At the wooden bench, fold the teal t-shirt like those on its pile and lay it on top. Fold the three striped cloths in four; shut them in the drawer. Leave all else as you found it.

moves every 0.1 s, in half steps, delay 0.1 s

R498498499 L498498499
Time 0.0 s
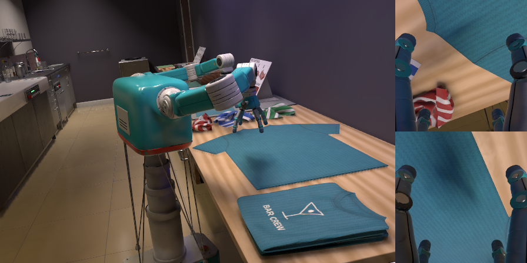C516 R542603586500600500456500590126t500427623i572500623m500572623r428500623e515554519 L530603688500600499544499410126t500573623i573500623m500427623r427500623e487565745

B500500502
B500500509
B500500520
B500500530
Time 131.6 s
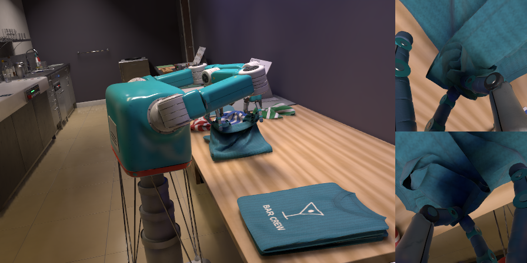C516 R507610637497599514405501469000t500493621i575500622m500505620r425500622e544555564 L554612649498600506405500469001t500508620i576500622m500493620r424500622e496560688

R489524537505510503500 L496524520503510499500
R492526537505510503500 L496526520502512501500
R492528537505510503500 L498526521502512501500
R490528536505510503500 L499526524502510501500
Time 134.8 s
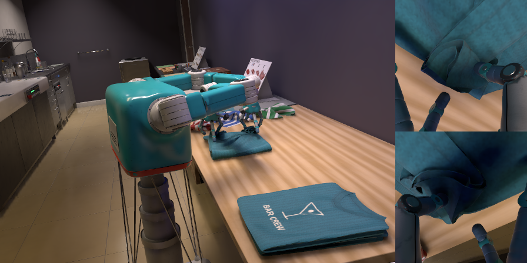C516 R503626656495597523401499487046t500470623i595500610m500530623r403500608e536567578 L553627662498599510401499487047t500530623i596500608m500470623r408500612e493568695

Lr496500496
R498496499 L498496499
R498482499 L497482501498498499500
R498464499498496499500 L499464502496494498500
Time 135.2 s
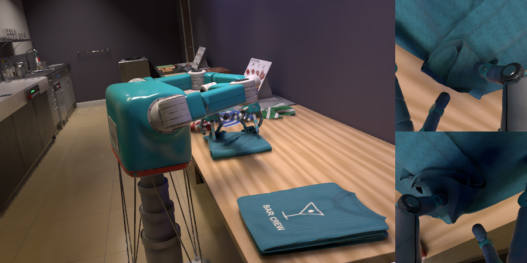C516 R503626656495597523401498487046t500470623i595500610m500530623r403500608e536567578 L553627662498599510401499487047t500530623i596500608m500470623r408500612e493568695

R496448498497492496500 L499448502496488498500
R498440495496490495500 L499442502496482498500
R498448490493486496500 L499448497496474498500
R500464487493480496500 L499462493496466498500
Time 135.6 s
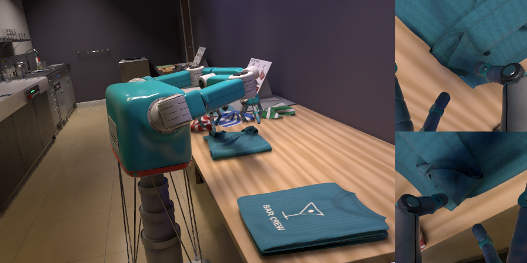C516 R503615656496598520402500480046t500470623i595500610m500530623r403500608e536561578 L554616662498600507403500476047t500530623i596500608m500470623r408500612e492564696

R501474480496478495500 L501470485497462496500
R501478473496478495500 L502474479497462496500
R500480470496478495500 L501478473498464499500
R502482467494478494500 L502480471498464499500
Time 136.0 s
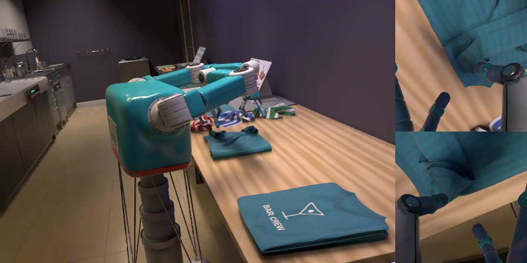C516 R503611652496599516406502467046t500470623i595500610m500530623r403500608e536557577 L554611659499600504412501453047t500530623i596500608m500470623r408500612e492561695

R502484462493480496500 L503482468498462499500
R503486461495480497500 L503484465496462498500
R503490461495478497500 L503486465497464496500
R503492461494478494500 L503488463499464497500
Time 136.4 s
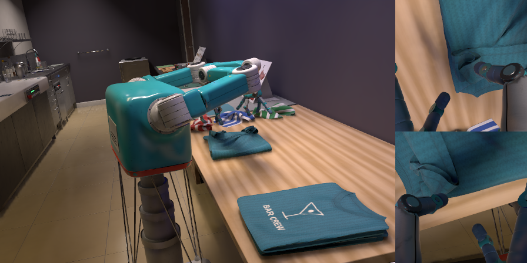C516 R504607643497599511413503450046t500470623i595500610m500530623r403500608e539555573 L555608651499600502431500428047t500530623i596500608m500470623r408500612e494559690

R502494462496478495500 L503492465498464499500
R502494462495478497500 L503496468498462499500
R503498465495480497500 L503498468498462499500
R502500467496480498500 L503498468498464499500
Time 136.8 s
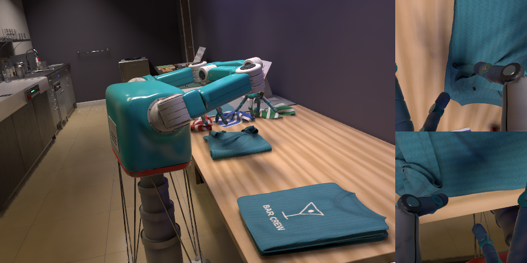C516 R505607635498600507422503438046t500470623i595500610m500530623r403500608e542554568 L556607645500600500451500413047t500530623i596500608m500470623r408500612e496558686

R501502464498478499500 L502500467501464498500
R501502464498478499500 L502502467501462498500
R501504464498480499500 L502504467500462500500
R500506466498480499500 L502506467500464500500
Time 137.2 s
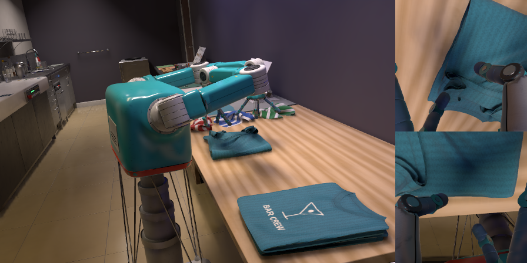C516 R506608627499600505434503425046t500470623i595500610m500530623r403500608e545554563 L557607637500600500481500402047t500530623i596500608m500470623r408500612e498558681

R501508464498478499500 L503508465500464500500
R501512464496478498500 L502510462500462500500
R502514462496480498500 L502512462500462500500
R502514462498480499500 L502514462501464498500
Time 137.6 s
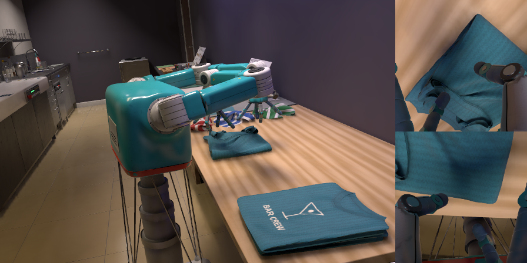C516 R507610619499600502447502415046t500470623i595500610m500530623r403500608e547556558 L558610629500600500509500400047t500530623i596500608m500470623r408500612e500559674

R502516462498478499500 L503516463501464498500
R501518464498478499500 L502518462500464500500
R500518466498480499500 L501520464500466500500
R501518469498484499500 L502518467500468500500
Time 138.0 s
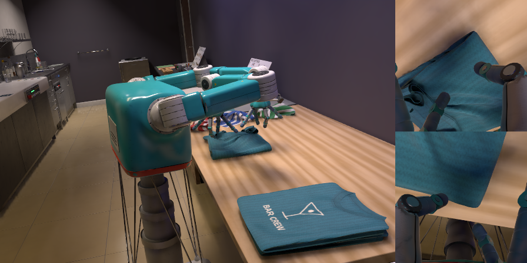C516 R507614612499600501462501408046t500470623i595500610m500530623r403500608e550559552 L559614621500600500536500407047t500530623i596500608m500470623r408500612e502561667

R500514475499488497500 L501514473500476500500
R498510483498490499500 L500508482500484500500
R497504492 L500504491
R499500497
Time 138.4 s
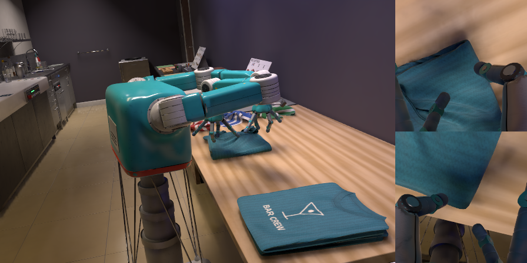C516 R508618607500600500470500405046t500470623i595500610m500530623r403500608e551561548 L559618616500600500550500414047t500530623i596500608m500470623r408500612e502563662

hold
hold
R499504497501500498500 L496504498500498500500
R500512496503498499500 L497512494500496500500
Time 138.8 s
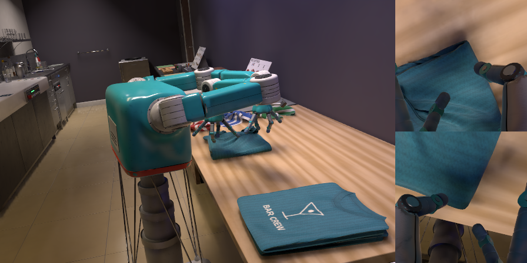C516 R508618607500600500470500405046t500470623i595500610m500530623r403500608e551561548 L559618616500600500550500414047t500530623i596500608m500470623r408500612e502563661

R500520491504496500500 L496524491500496500500
R499526488504496500500 L497530489501494498500
R500530491504496497500 L498534490501494498500
R501530494504496497500 L497534492500494500500
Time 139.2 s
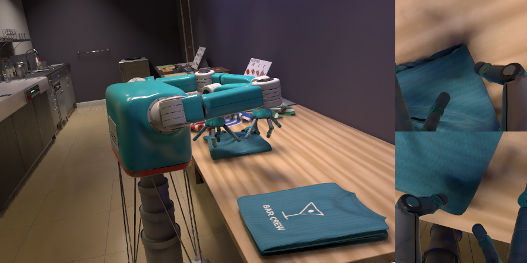C516 R508623605500600502472502404046t500470623i595500610m500530623r403500608e552564546 L559624614500600500554500416047t500530623i596500608m500470623r408500612e503566660

R497532496504496500500 L497534496
R497532496 L498534499500496500500
R497532496501498498500 L498536499500496500500
R498532499 L499534497500496500500
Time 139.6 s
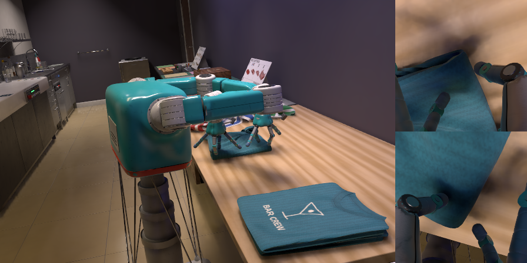C516 R508631604501600505475505403046t500470623i595500610m500530623r403500608e552569544 L559632614500600500557500418047t500530623i596500608m500470623r408500612e503570659

R497524501 L498524499
R498514499 L498514499
R498506499
hold
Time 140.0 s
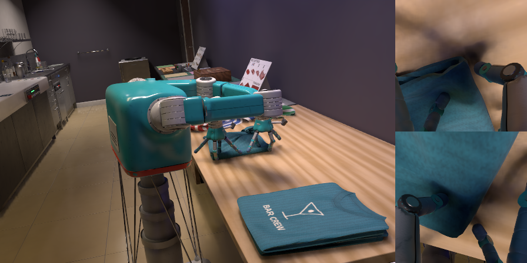C516 R508636604501600505475505403046t500470623i595500610m500530623r403500608e552573545 L559637614500600500558500418046t500530623i596500608m500470623r408500612e502574658

hold
hold
Rt500501500i501500499m500497499 Lt500498500m500504499
Rt500508498i499500500m500488497r502500502 L497498501t500493498i497500502m500511497r497500498
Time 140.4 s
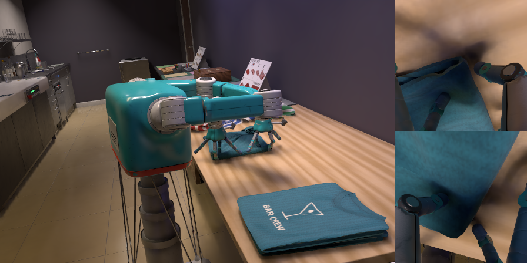C516 R508636604501600505475505403046t500470623i595500610m500530623r403500608e552573545 L559637613500600500558500418046t500530623i596500608m500470623r408500612e502574658

Rt500502499i501500499m500496499r501500500 Lt500497499i500500501m500504499r496500496
Rt500508497i500500499m500488496r502500502 Lt500493498i497500502m500511497r498500498
Rt500501500i503500497m500498500r499500499 Lt500500501i502500499m500498501r497500497
R500496500t500508498i501500499m500490497r501500500 Lt500497500i500500501m500505499r499500500
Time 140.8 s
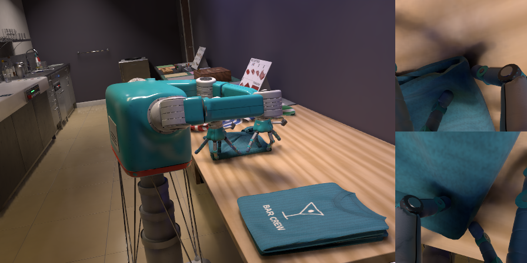C516 R508636604501600505475505403031t500476621i592500612m500520620r406500611e552573545 L559638614500600500558500418032t500524621i594500610m500479621r406500610e502574658

R499496502t500513495i499500500m500483492r502500502 Lt500491497i497500503m500513495r504500503
Rt500520490i497500502m500474484r505500504 Lt500483492i495500504m500524488
Rt500515493i497500503m500481489r505500504 L497496501t500485493i495500504m500521489r507500506
Rt500508497i498500502m500491496r505500504 Lt500491496i495500504m500513494r504500503
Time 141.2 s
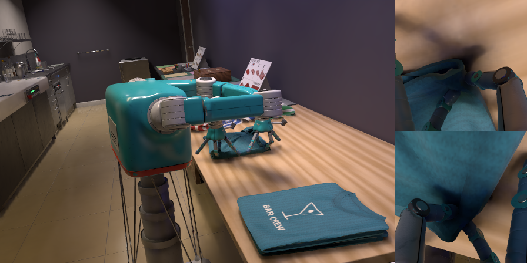C516 R509636605501600505475505403004t500488617i587500616m500506614r410500614e552573545 L559638614500600500558500418007t500512618i592500612m500493616r410500614e502574658

R498498499t500505499i499500501m500495499r504500503 Lt500496500i495500504m500505499r503500502
Rt500504499i498500501m500496500r503500502 Lt500499501i494500504m500502501
Rt500505499m500496500 Lt500496499m500505499r503500502
R499498502t500504500m500498501 L499498502t500496500m500503501r503500502
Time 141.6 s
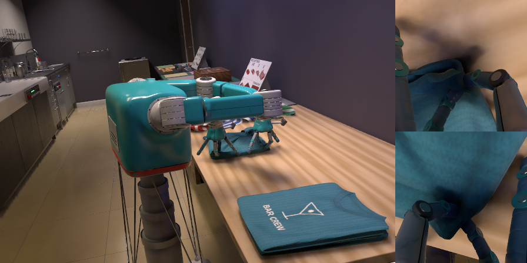C516 R509636605501600505475505403005t500487619i585500617m500506616r414500617e552573545 L558637614500600500558500418004t500512619i587500616m500494616r414500617e502574659

Rt500503500i501500499m500499501 Lt500496500i501500500m500502501r502500501
Rt500501501i506500496m500503503r495500496 L497498501t500499501i506500496m500497503r495500497
Rt500498502i512500491m500508504r489500491 Lt500501502i509500493m500494504r492500495
Rt500502500i509500493m500502501r491500492 Lt500502502i510500492m500493504r491500494
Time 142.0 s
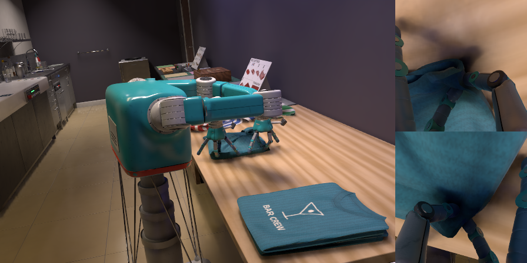C516 R509636605501600505475505403007t500488621i586500617m500508620r414500617e552573545 L558637614500600500558500418005t500511621i586500617m500494619r416500618e502574659

Rt500506498i503500498m500494497r498500498 Lt500502502m500493504r494500495
Rt500508496i497500503m500489494r505500504 Lm500495502
Rt500509496i495500504m500487493r504500503 Lt500499500m500498501r495500496
R499498502t500514491i494500504m500480487r505500504 L497498501t500494497i499500500m500507497r498500498
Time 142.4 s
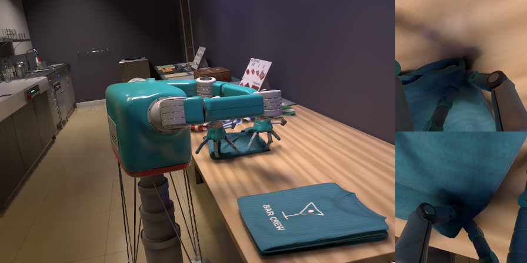C516 R509636605501600505475505403005t500490621i592500612m500509620r409500613e552573545 L558637614500600500558500418014t500514624i596500609m500487623r407500611e502574659

Rt500515490i495500504m500479485r506500504 Lt500490495i497500503m500514493r503500502
Ri494500504m500480486 Lt500488494i495500504m500517491r505500504
Rt500517488i494500504m500477482r506500503 Lt500489494i495500504m500516490r505500504
Rt500522483i497500502m500471474r506500503 Lt500483489i495500504m500524482r505500504
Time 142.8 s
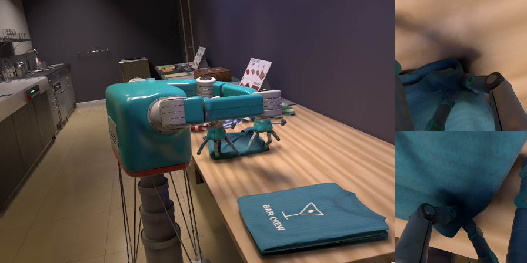C516 R509636605501600505475505403003t500491620i586500617m500508620r415500617e552573545 L558638614500600500558500418003t500509621i593500612m500492621r409500612e502574659

Rt500523482i497500502m500470473r506500503 Lt500480486i495500504m500528477r506500504
L497496501t500477481i494500504m500532470r506500504
Rm500470473r503500502 Lt500476481i494500504r506500504
Rr503500502 Li495500503m500532469r506500503
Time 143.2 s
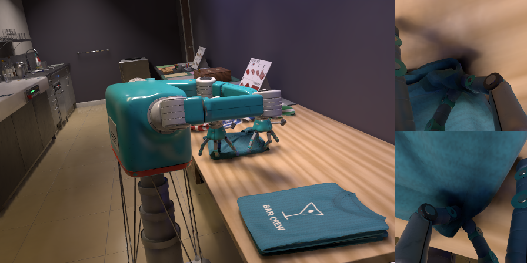C516 R509636605501600505475505403002t500492620i583500619m500508619r421500620e552573545 L558638614500600500558500418002t500508621i587500616m500493621r414500616e502574660

Rr503500502 Li495500503r506500503
Li495500503
Lr505500502
Li497500501
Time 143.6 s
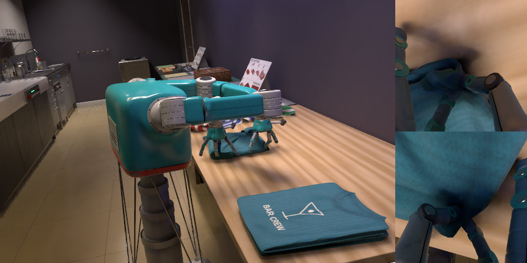C516 R509636605501600505475505403002t500492620i582500619m500507619r424500622e552573545 L558637614500600500558500418002t500508621i581500620m500493620r421500620e502574660

hold
R498496499 L500496500i498500501
R497486501 L499486502i497500501
R495472504 L498472504
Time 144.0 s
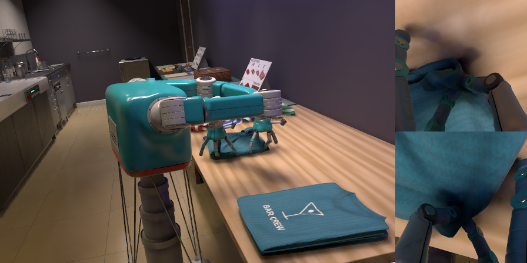C516 R509636605501600505475505403002t500492620i582500619m500507619r425500622e552573545 L558637615499600500558500418002t500508621i578500621m500493620r424500621e502574660

R494458506497500501500 L498458508
R494450508495500502500 L499448511
R495444509 L499442511
R495440509497500501500 L499440511
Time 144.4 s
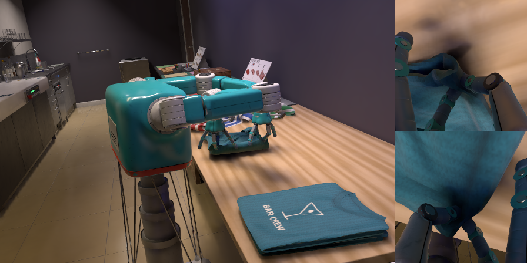C516 R508627607501600502475502403002t500492620i582500619m500507619r425500622e552568547 L558628616500600500558500418002t500508621i575500622m500493620r425500621e502569662

R495440509496500500500 L498438512
R497440510496500500500 L498440512
R497440510 L498440512
R497440510499498502500 L496440512
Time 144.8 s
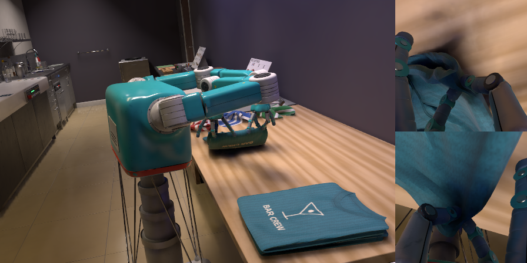C516 R507614609500600500475500403002t500492620i582500619m500507619r425500622e551560550 L558616619500600500558500418002t500508621i575500622m500493620r425500621e502562665

R497440510 L497440514
R495442509500498500500 L497440514
R497442510501498498500 L497440514
R497440510500498500500 L497440514
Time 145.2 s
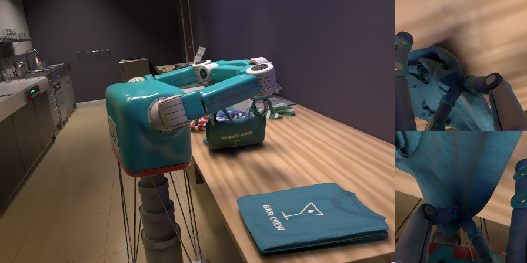C516 R507603611500600500476500403002t500492620i582500619m500507619r425500622e549553551 L558605622500600500558500418002t500508621i575500622m500493620r425500621e501556667

R497440510500498500500 L496440516
R497442510500498500500 L496440516
R497442510500496500500 L496440516
R497442510 L496440516
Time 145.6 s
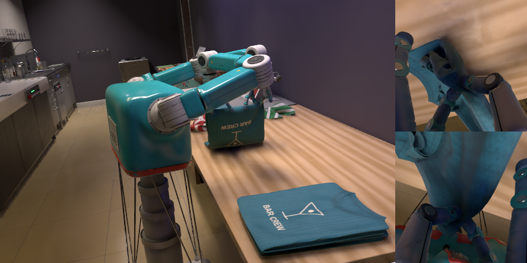C516 R507589613500600500478500402002t500492620i582500619m500507619r425500622e547546552 L557591626500600500558500418001t500508621i575500622m500493620r425500621e500549668

R498446508 L496446516
R496452507500498500500 L495452513
R497462505 L498462508
R498474504 L497474505
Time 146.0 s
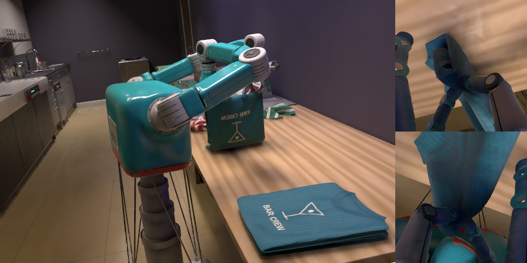C516 R506578615500600500480500402002t500492620i582500619m500507619r425500622e544540554 L557580629499600500558500418001t500508621i575500622m500493620r425500621e498543668

R499486502 L496486503
hold
Lm500532470
hold
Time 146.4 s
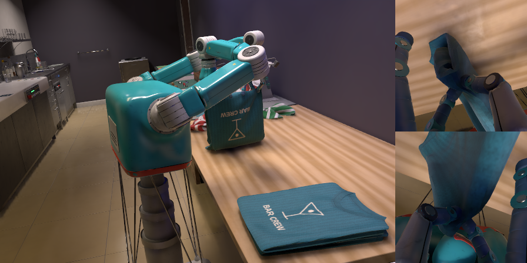C516 R506576615500600500480500402002t500492620i582500619m500507619r425500622e544539554 L557578630499600500558500418001t500508621i575500622m500493620r425500621e498542668

hold
hold
hold
hold
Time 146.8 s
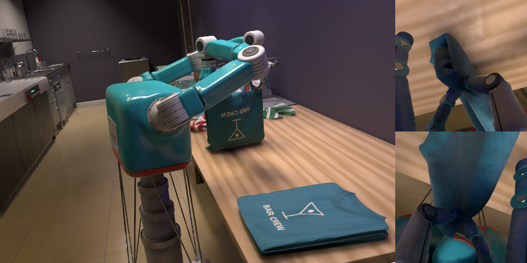C516 R506576615500600500480500402002t500492620i582500619m500507619r425500622e544539554 L557578630499600500558500418001t500508621i575500622m500493620r425500621e498542668

hold
R498492499e498488495 L498492499
R496482498e497478496 L498480499499500497500e499488502
R496468498501500498500e496470498 L498468499e498474499
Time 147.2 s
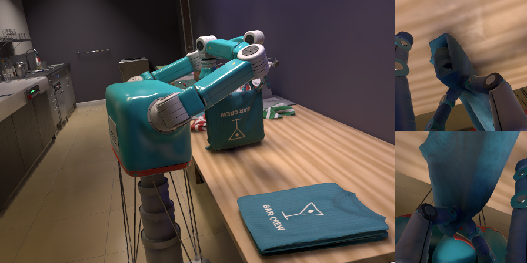C516 R506576615500600500480500402002t500492620i582500619m500507619r425500622e543538554 L557578630499600500558500418001t500508621i575500622m500493620r425500621e497541668

R496458498e496464498 L498458499e497462494
R498450499e494456499 L498448499e495454488
R498454499e494458499 L496452498e496456491
R498458499e496464498 L498458499e497462494
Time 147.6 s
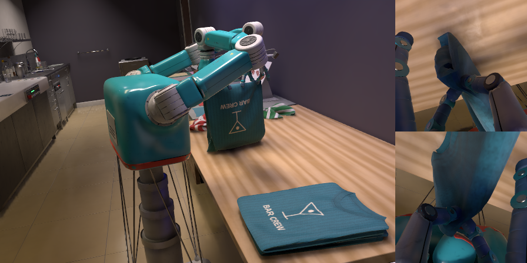C516 R506568615500600500480500402002t500492620i582500619m500507619r425500622e542530553 L557569630500600500558500418001t500508621i575500622m500493620r425500621e497533667

R498462499e498466499 L498462499e498464495
R498464499e498464499 L498464499e497466496
R496464500e498466499 L498464499e499466497
R496460498e498462499 L498458499e498462495
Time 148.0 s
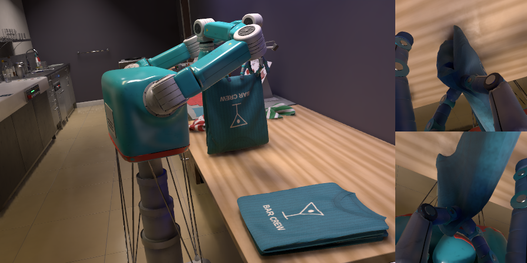C516 R506558615500600500480500402002t500492620i582500619m500507619r425500622e541522553 L557560630500600500558500418001t500508621i575500622m500493620r425500621e496525665

R498456499e498460499 L498456499e498460495
R498460499e498462499 L498460499e497462496
R498460499e498464499 L497460501e497462496
R498462499e498466499 L497462501e499466497
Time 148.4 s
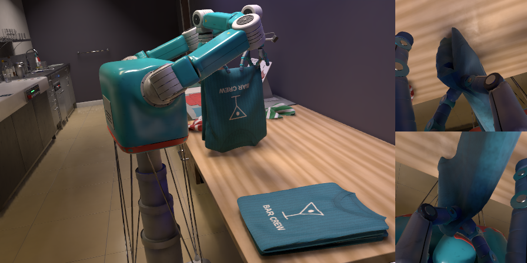C516 R506550615500600500480500402002t500492620i582500619m500507619r425500622e541513553 L557552630500600500558500418001t500508621i575500622m500493620r425500621e495517664

R498464499e500466500 L498464499e499466497
R498464499e500466500 L498464499e500466496
R498466499e500466500 L498464499e500466496
R498464499e500466500 L498462499e500466496
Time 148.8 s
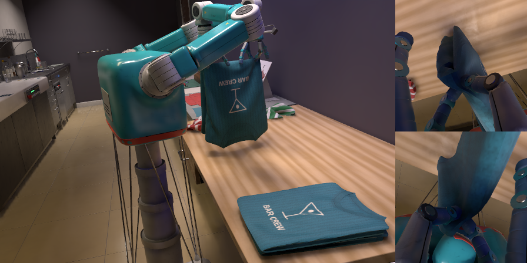C516 R506543615500600500480500402002t500492620i582500619m500507619r425500622e541506552 L557544630500600500558500418001t500508621i575500622m500493620r425500621e495509664

R498464499e500466500 L498464499e499466497
R496470500e502470501 L498472499e502470501
R496482500e502480501 L498484499e503478504
Re502492501 L498494499500500500500e501490503
